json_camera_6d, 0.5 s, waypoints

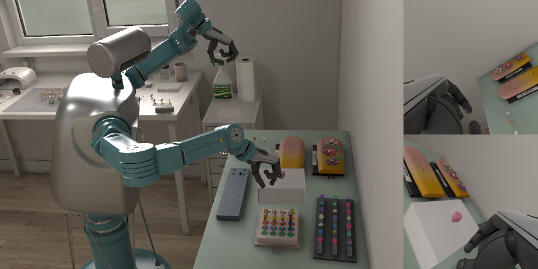R 198 145 1421, 15 88 46, 96 -24 16, 5, tips 15 32 125, 16 61 126, 7 44 74. L 79 -253 1685, 9 89 45, -99 12 -4, 7, tips 18 -31 106, 18 -63 108, 7 -43 74. Base. Camera 879, -9 -89 -45
{"right": {"position": [0.198, 0.145, 1.421], "rotation": [-0.253, -0.415, 0.874, 0.956, -0.245, 0.160], "gripper": 0.005, "thumb": [0.015, 0.032, 0.125], "index": [0.016, 0.061, 0.126], "middle": [0.007, 0.044, 0.074]}, "left": {"position": [0.079, -0.253, 1.685], "rotation": [0.087, 0.444, -0.892, -0.992, 0.122, -0.036], "gripper": 0.007, "thumb": [0.018, -0.031, 0.106], "index": [0.018, -0.063, 0.108], "middle": [0.007, -0.043, 0.074]}, "base": [0.000, 0.000, 0.000]}

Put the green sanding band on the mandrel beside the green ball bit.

{"right": {"position": [0.129, 0.085, 1.584], "rotation": [0.201, -0.459, 0.865, 0.968, -0.040, -0.247], "gripper": 0.005, "thumb": [0.015, 0.032, 0.125], "index": [0.015, 0.061, 0.126], "middle": [0.007, 0.044, 0.074]}, "left": {"position": [0.078, -0.253, 1.685], "rotation": [0.087, 0.443, -0.892, -0.992, 0.122, -0.036], "gripper": 0.007, "thumb": [0.017, -0.030, 0.106], "index": [0.018, -0.063, 0.108], "middle": [0.007, -0.043, 0.073]}, "base": [0.000, 0.000, 0.000]}
